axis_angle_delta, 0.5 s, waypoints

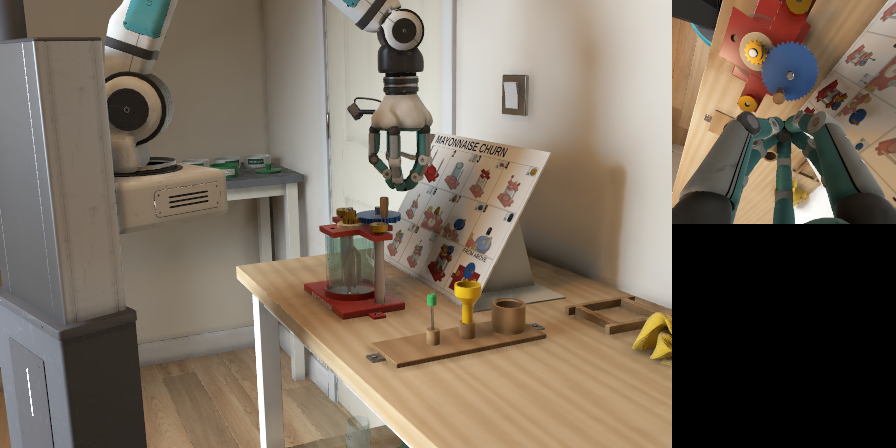R 414 -274 1071, 0 -1 -100, 73 -68 0, 14, tips 0 -15 146, 15 -5 146, 9 12 147, -8 12 147, -13 -4 147. Base. Camera -539 -1160 1285, 65 73 -22, 74 -67 -3

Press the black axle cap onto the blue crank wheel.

position: -0.4 5.9 -2.7; rotation: 0.10 -0.06 0.99 3.1; gripper: 0.0; thumb: 0.0 1.3 -0.7; index: -1.7 0.5 -1.1; middle: -1.2 -1.6 -1.2; ring: 1.2 -1.6 -1.2; little: 1.8 0.7 -1.2
base: 0.0 0.0 0.0
